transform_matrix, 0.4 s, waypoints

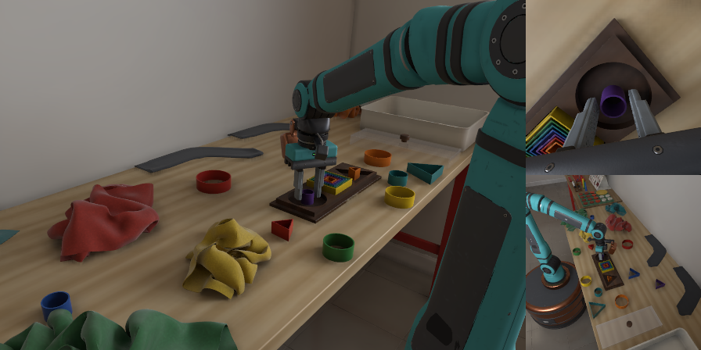R 349 -367 33, 1 0 -100, 77 64 0, 39. Camera 161 527 462, 29 -87 -39, -94 -33 3
matrix: -0.641 0.768 0.006 0.349 0.768 0.641 0.000 -0.367 -0.003 0.004 -1.000 0.033; gripper: 0.039

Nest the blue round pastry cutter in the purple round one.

matrix: -0.641 0.768 0.006 0.352 0.768 0.641 0.000 -0.362 -0.003 0.004 -1.000 0.061
